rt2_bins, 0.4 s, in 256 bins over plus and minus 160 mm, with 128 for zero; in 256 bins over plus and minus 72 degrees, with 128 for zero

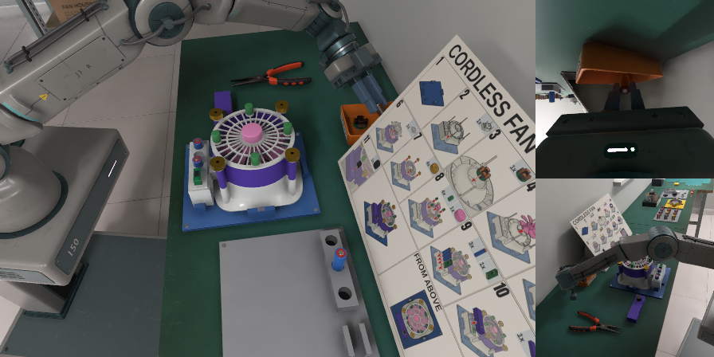R 752 266 48, 57 -60 -56, 72 69 0, 17. Camera 605 -335 542, -10 61 -78, 99 10 -5

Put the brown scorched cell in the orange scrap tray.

0 129 129 125 128 128 128 255
